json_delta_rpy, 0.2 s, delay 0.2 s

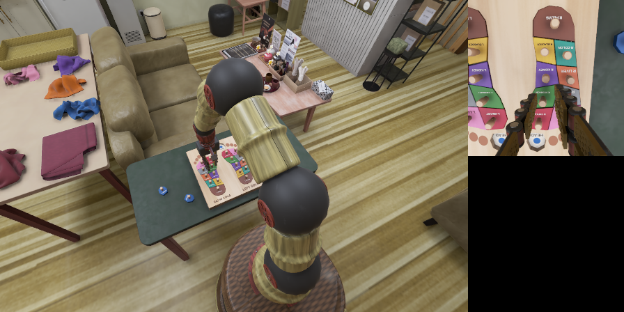R 570 -26 90, 0 -1 -100, 6 100 -1, 27. Base. Camera 40 155 967, 49 -28 -83, -50 -87 0

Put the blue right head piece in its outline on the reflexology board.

{"arm": {"position": {"x": -17.5, "y": 38.8, "z": -0.5}, "rotation": {"roll": 0.1, "pitch": 0.1, "yaw": -6.3}}}
